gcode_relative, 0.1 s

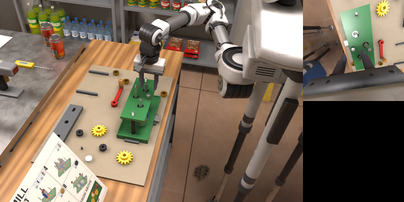R 554 -25 203, 1 0 -100, 100 -1 1, 44. Base. Camera 372 836 938, 14 -72 -68, -98 -22 3

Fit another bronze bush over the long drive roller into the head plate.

G91 G1 X8.9 Y-11.0 Z1.6 A0.1 B0.2 C-2.6 S43.5
